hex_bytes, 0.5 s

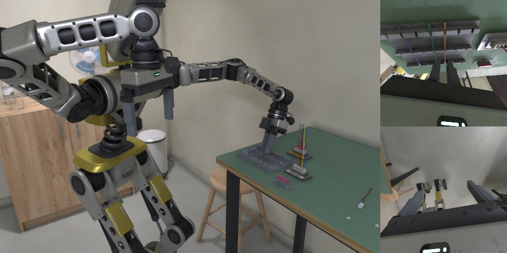R -91 220 627, 0 100 0, -57 0 -82, 110. L 268 485 1028, -31 91 -28, 32 -18 -93, 16. Base. Camera 534, -1 35 94, 100 3 0

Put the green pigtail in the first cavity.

8008008008008008000007C073882A87D5B74D7DAC800800800
